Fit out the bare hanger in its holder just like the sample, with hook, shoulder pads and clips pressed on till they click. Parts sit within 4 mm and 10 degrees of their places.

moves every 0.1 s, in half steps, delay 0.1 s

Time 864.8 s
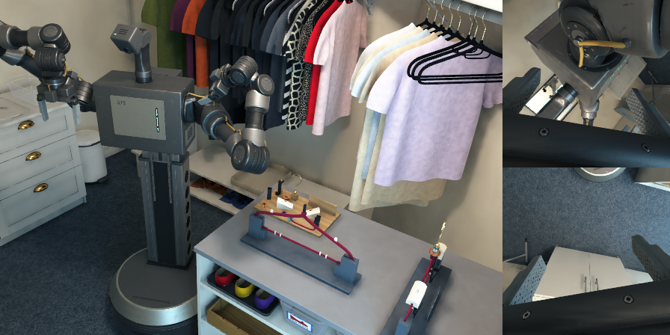C530 R345662599500600500599500483110e287598625 L472638631439550562454542422110e505672559

L581466499470580572500e368514456
L575468484473580569500e357498462
L573474469478580569500e349492469
L568480456483578571500e346484481
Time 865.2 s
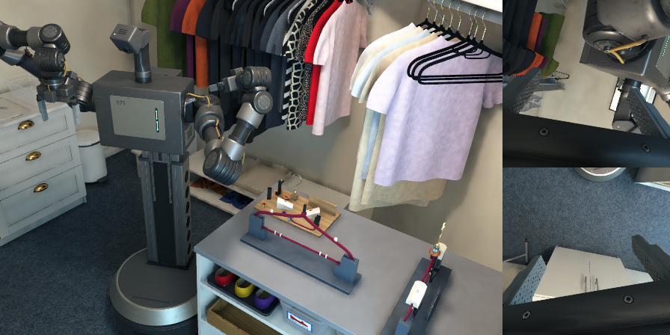C530 R344662599500600500599500483110e287598625 L488632629457537582411495455110e480674552

L564484446489576572500e351480490
L565486439497574571500e362470504
L577484442504574568500e381456506
L611488454511580564500e407440511
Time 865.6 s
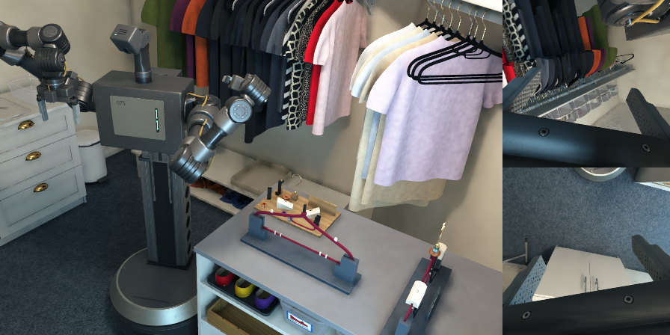C530 R344662599500600500599500483110e287598625 L501630617486525596414448500110e454669552

L652500470509582552500e448424509
L674518484501576536500e490420507
L678536490492568523500e515420505
L665548489485560513500
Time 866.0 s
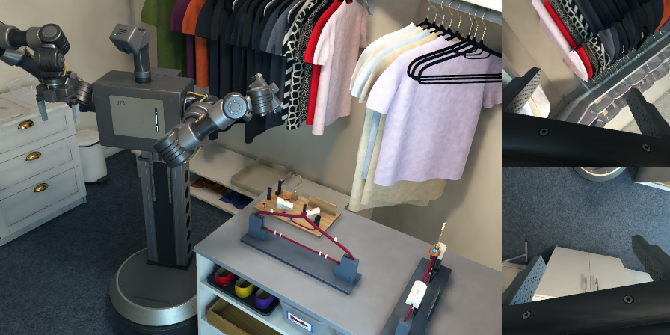C530 R344662599500600500599500483110e287598625 L532633613527523593442426535110e451655553

L652558485476554509500
L635566478471550507500
L621570471467546505500
L605574462463544503500
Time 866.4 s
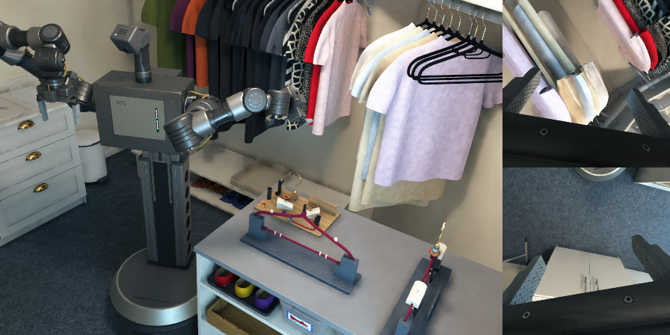C530 R344662599500600500599500483110e287598625 L560646609553540575463432563110e459643554

L591574453462540502500
L579572448459538503500
L563564443459534503500
L551558440457530503500
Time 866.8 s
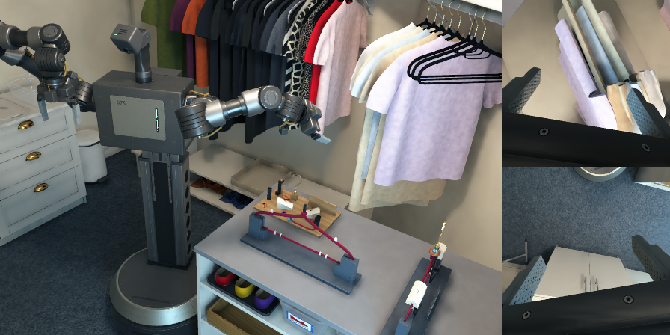C530 R344662599500600500599500483110e287598625 L576661599567557547483450585110e466633557

L542552440460526502500
L533544441460522502500
L526536442462520501500
L520530445466518502500
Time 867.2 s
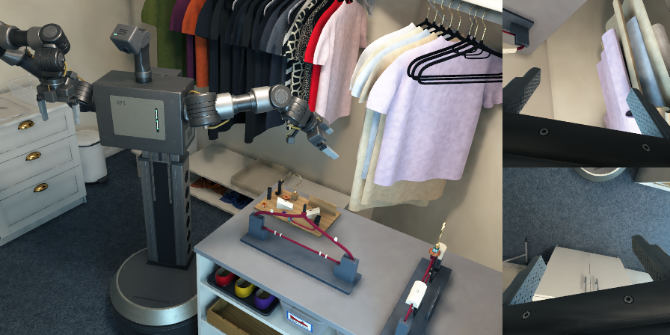C530 R344662599500600500599500483110e287598625 L583671587571568520498474597110e472627559

L515524452471514502500
L510520458473512501500
L507514466476510500500
L504510471479508502500
